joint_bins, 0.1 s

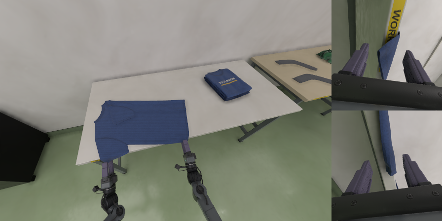R joints -15 6 -19 85 9 30 93, 491 -126 785, 96 21 17, -16 -3 99, 60. L joints -16 23 -38 68 80 36 -35, 365 361 771, 91 18 37, -37 -7 93, 67. Torso joints 398. Base. Head 0 54. Camera 232 0 1522, 58 0 -81, 0 -100 0

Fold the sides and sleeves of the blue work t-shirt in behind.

128 128 128 128 128 128 128 146 127 131 126 133 126 124 124 158 128 128 128 128 128 128
